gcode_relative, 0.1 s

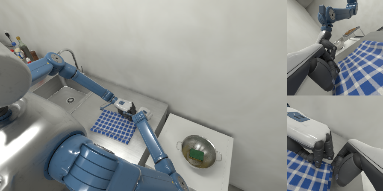R 667 -98 79, 4 22 -98, 100 0 4, 0, tips 30 62 114, 24 68 177, 9 62 106, -14 57 94, -31 55 85. L 639 -44 81, -1 -50 -87, 0 87 -50, 0, tips 30 -62 114, 26 -58 173, 9 -62 105, -15 -58 94, -31 -55 85. Camera -10 -437 1149, 63 29 -72, 45 -89 3

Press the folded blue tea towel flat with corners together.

T2 G91 G1 X-0.1 Y0.2 Z0.7 A0.0 B0.0 C0.0 S0.5
